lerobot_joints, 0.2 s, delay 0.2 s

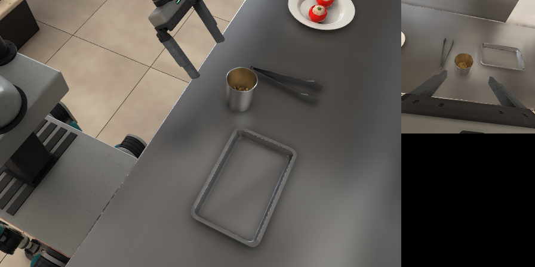R joints -70 21 -12 117 -56 36 -76, 405 359 163, 62 -2 -78, -1 -100 2, 128. Torso joints 254. Camera 680 -225 854, -23 46 -86, 89 46 1
{"j1.pos": -69.6, "j2.pos": 20.8, "j3.pos": -11.7, "j4.pos": 116.9, "j5.pos": -56.0, "j6.pos": 35.9, "j7.pos": -75.8, "grip.pos": 100, "t1.pos": 253.7}

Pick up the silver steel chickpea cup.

{"j1.pos": -63.3, "j2.pos": 21.5, "j3.pos": -9.1, "j4.pos": 116.3, "j5.pos": -51.3, "j6.pos": 29.1, "j7.pos": -86.8, "grip.pos": 100, "t1.pos": 253.7}
